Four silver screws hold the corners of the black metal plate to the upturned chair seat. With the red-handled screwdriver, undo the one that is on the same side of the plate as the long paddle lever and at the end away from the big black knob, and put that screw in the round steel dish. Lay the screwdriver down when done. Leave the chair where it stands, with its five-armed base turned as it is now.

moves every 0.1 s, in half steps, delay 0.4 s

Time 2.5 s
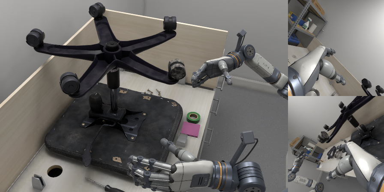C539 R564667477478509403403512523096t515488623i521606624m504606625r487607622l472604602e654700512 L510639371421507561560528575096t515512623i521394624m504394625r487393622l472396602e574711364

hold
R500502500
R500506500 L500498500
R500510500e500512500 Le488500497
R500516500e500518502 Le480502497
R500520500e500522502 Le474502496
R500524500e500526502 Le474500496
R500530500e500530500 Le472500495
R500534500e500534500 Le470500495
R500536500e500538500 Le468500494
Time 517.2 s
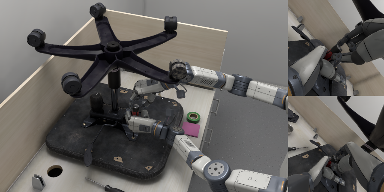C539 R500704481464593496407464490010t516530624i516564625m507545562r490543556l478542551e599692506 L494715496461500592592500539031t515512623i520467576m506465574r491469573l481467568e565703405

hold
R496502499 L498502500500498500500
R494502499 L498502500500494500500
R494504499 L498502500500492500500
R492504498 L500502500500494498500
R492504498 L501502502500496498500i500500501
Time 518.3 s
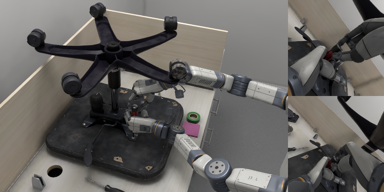C539 R499704480465593496407464490010t515529624i516564625m507545562r490543556l478542551e598691505 L493715495456500590590500544031t515512623i520467577m506465574r491469573l481467568e566703406

Li500499496m500499495r500499496l501500499
hold
hold
Lm500499498
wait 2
Lm499499499
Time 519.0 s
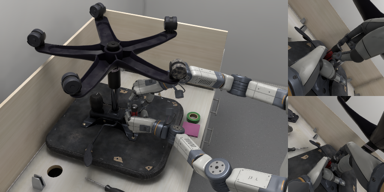C539 R499704480465593496407464490010t515529624i516564625m507545562r490543556l478542551e598691505 L493715495457500590590499543033t515512623i520465573m506463569r491468570l481468566e566703406

hold
Lm499499498
hold
hold
L500502502
Rt505516495 L496502499
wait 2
Li500500499m501500501
Li500500498m502500502
hold
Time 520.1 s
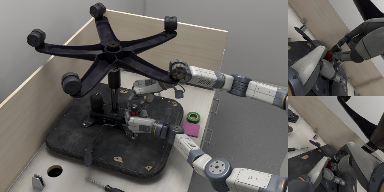C539 R498704480464593496407464490010t516530624i516564626m507545562r490543556l478542551e598691505 L492715495457500590590499543033t515512623i520466573m505463568r491468570l481468566e566703406

Li500499498m502499501
Li500499498m500498500
Li500499498m499498499
Li500499499m498500498
Li500499499m497501497
Li500498499m497502496
Lm498502496
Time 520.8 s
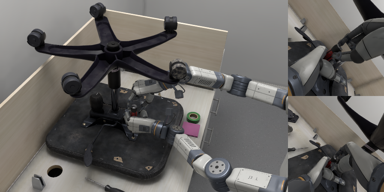C539 R498704480464593496407464490010t516530624i516564626m507545562r490543556l478542551e598691505 L492715495456500590590500544034t515512623i520464570m507462570r491468570l481468566e566703406

Li501499500m500501497
Li501501500m502500499
hold
hold
hold
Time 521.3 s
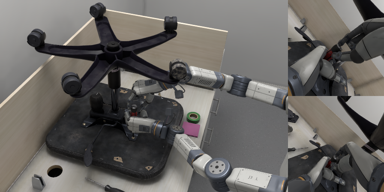C539 R498704480464593496407464490010t517530624i516564626m507545562r490543556l478542551e598691505 L492715495456500590590500544034t515512623i520462570m503464567r491468570l481468566e566703406

hold
Rt503514496i502483494 Li498501500m500501504
Lm500501505
Li497501500m500500506
Lm500501503
Li500500499m500501499
Li502499499
Li503498499
Li503498499
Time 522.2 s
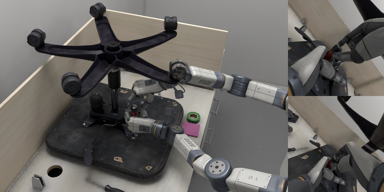C539 R498704480464593496407464490010t516530624i515564625m507545562r490543556l478542551e598691505 L492715495456500590590500544032t515512623i519464570m505465571r491468570l481468566e566703406

Li503498500
Li501500500
hold
Rt502515496 Li497503500
Li497504500
L498500500i497504499
L497500497i497502499
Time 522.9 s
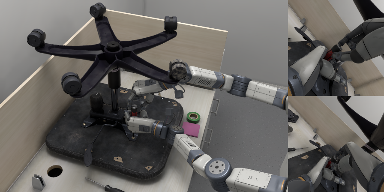C539 R498704480464593496407464490010t516529624i515564625m507545562r490543556l478542551e598691505 L492715495456500590590500544032t515512623i522463570m505466570r491468570l481468566e566703406

Li499499499
Li501496500
Li503495502
Li503495502
Li503496501
Li502499499
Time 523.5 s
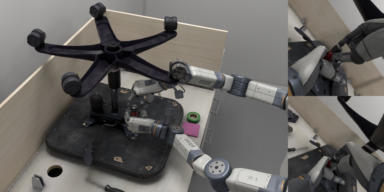C539 R498704480464593496407464490010t516530624i515564625m507545562r490543556l478542551e598691504 L492715494456500590590500544031t515512623i518465570m505466570r491468570l481468566e566703406

Li501502498
Li499505498
Rt501514496i503483494 Li497505498
L498502500i497505498
Li497503498
Li497500499
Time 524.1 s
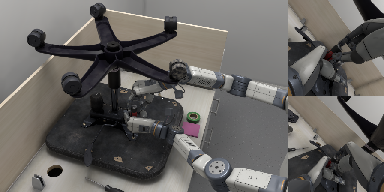C539 R498704480464593496407464490010t516530624i515564625m507545562r490543556l478542551e598691504 L492715494456500590590500544033t515512623i522461571m505466570r491468570l481468566e566703406

L500500500i499497500r500500499
Li501495502
Li503495502
Li503495502
R500500500500500500500 Li503497501
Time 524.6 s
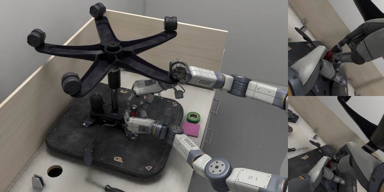C539 R498704480464593496407464490010t516530623i515564625m507545562r490543556l478542551e598691504 L491716494456500590590500544030t515512623i517467569m505466570r491468570l481468566e566703406

Li502500500
Li501503498
Li499505498
Li497505498
Rt500510498i501490498 Li497505498
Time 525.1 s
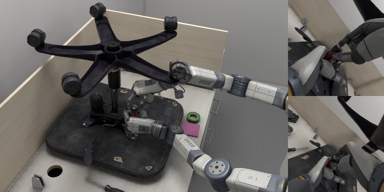C539 R499704480465594496407465490010t516530623i515564625m507545562r490543556l478542551e598691504 L491715494456500590590500544034t515512623i521460572m505466570r491468570l481468566e566703406

Rt500502499i500498499m500500501r500500501l500500501 Li497503498
Rt500495500i500505500m500500502r500499502l500499502 Li498500499
Rm500500503r500499503 Li500496500
Rt501496500m500500503l501499502 Li501495502
Rt502499500r500500502 Li503495502
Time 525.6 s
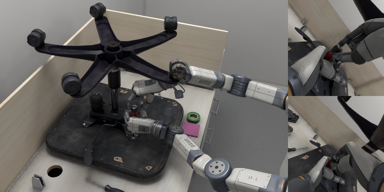C539 R498704480465593496407464490011t516530624i515565626m507545562r490543556l478542551e598691504 L491715494456500590590500544030t515512623i519467569m505466570r491468570l481468566e566703406

Ri499500500m500500502l501500502 Li503495502
Rt501502500i499498500r500500501
Rt500506499i500493499m500500502r500500501 Li502500500
Rt500511498i502488498 Li500504499
Rt500513498i502487498r500500501 Li499505498
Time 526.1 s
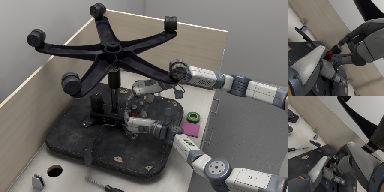C539 R498704480464593496407464490017t517525623i515569625m507545566r490542559l479541554e598691504 L491715494456500590590500544033t515512623i520462571m505466570r491468570l481468566e566703406

Rt498511498i502489498l500500501 Li497505498
Rt497510498 Li498501499
Rt496510498i503489497
Rt495511497i504489496m500500501 Li500498500
Rt495512497i505488496
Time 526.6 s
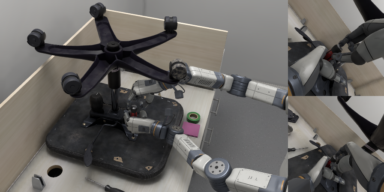C539 R498704480464593496407464490010t518530623i515564626m507545568r490542561l479541555e598691505 L491716494456500590590500544032t515512623i521464570m505466570r491468570l481468566e566703406

Rt495512498i505488497r500500501 Li501499501
Rt497513498i504487497 Li501499501
Rt499513498i503487497
hold
Rt496500500i504499500 Li500500498
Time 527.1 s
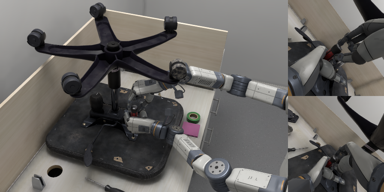C539 R498704480465593496407464490008t510531623i520563625m507545569r490542561l479541556e598691504 L491716494456500590590500544032t515512623i520464570m505466570r491468570l481468566e566703406

Rt494497500i504502500
Rt496495500i503503500 Li499501497
R500502500t502493500i498506500 Li499502497
Rt510492500i491507500 Li498502498
Rt515493500i485507500
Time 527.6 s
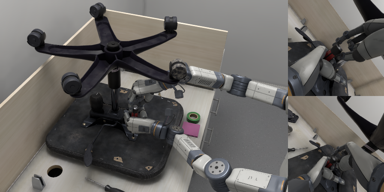C539 R498704480464593496407464490002t502535623i530560625m507545569r490542562l479541556e598691504 L492716494456500590590500544032t515512623i520463570m505466570r491468570l481468566e566703406

Rt514497500i487503500 Li500499502
Rt509502499i493497499 Li501497504
Rt505509499i499491499 Li502497504m500499500
Rt501513498i501487498 Li501499501
Rt498512498i502487498 Lm500499500
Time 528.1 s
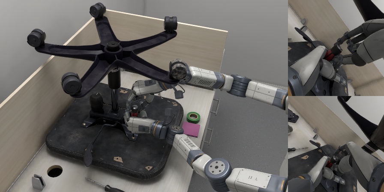C539 R498704480464593496407464490016t511526623i519568626m507545569r490542562l479541556e598691505 L491716494456500590590500544031t515512623i519465568m505466570r491468570l481468566e566703406

Ri502487497 Lm500499500
Rt497512497i503487496 Li500501499
Rt496513497i504487496
Rt495513497i505487496
Rt495514497i505486496
Rt497515497i505486496
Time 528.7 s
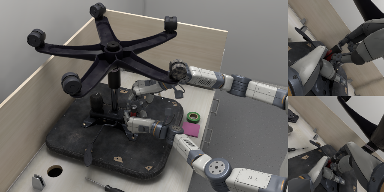C539 R498704480464593496407464490012t516528624i515566626m507545569r490542562l479541556e598691505 L491716494456500590590500544033t515512623i520463571m505465570r491468570l481468566e566703406

Rt498515498i503486497 Li499500499
Rt500515498i501486497 L500500500i499499498
Rt496504500i502497500
Rt494500499i503500499 Li500499497m501500500
Rt494499499i503502499
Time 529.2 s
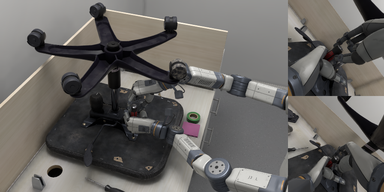C539 R498704480465593496407464490009t508530624i524563626m507545569r490542562l479541556e598691504 L491716494456500590590500544033t515512623i520464571m505465570r491468570l481468566e566703406

Rt499497499i500504499 Li501501497
Rt507493500i493507500 Li502501499
Rt514492500i487507500 Li502502500m499500500
Rt516494500i486504500 Li501501502
Rt511500500i491499500 Li500501503
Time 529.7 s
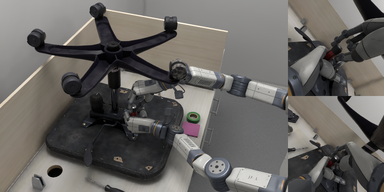C539 R498704480464593496407464490005t501533624i531561625m507545569r490542562l479541556e598691504 L491715494456500590590500544033t515512623i519463569m506465570r491468570l481468566e566703407

Rt505507499i496493499 Li498499503
Rt501512498i500488498 Li499499500
Rt500513498i501488498 Li499499499
R498500500t498511498i502489498 Lm500499500
Rt497510497
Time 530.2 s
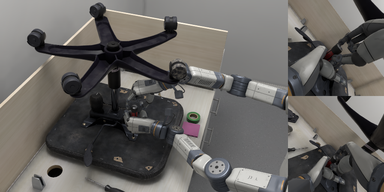C539 R498704480464593496407464490015t517526624i516568625m507545569r490542562l479541556e598691505 L491716494456500590590500544032t515512623i521465571m505465570r491468570l481468566e566703406

Rt496510497i504489497
Rt496511497i505489497
R500502498t495512498i505488497
Rt496513498i504487497
Rt497513498i503487497
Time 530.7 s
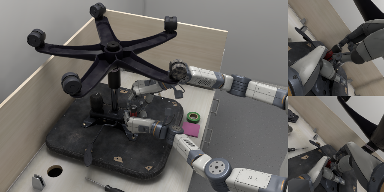C539 R498704480464593496407464490010t516530624i515564626m507545569r490542562l479541556e598691504 L491716494456500590590500544033t515512623i520464571m505464570r491468570l481468566e566703406

Ri502487497
Rt501511498
Rt496499500i504499499
Rt495496500i505502499
Rt497494501i503504500
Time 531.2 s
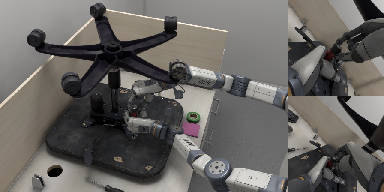C539 R498704480464593496407464490003t506535623i525561626m507545569r490542562l479541556e598691504 L491715494456500590590500544033t515512623i520464571m505464570r491468570l481468566e566703406

Rt504492500i497506500 Li500500499
Rt511492500i489507500
Rt516494500i485506500 Li500499498
Rt513497500i488502500
Rt508504499i494496499
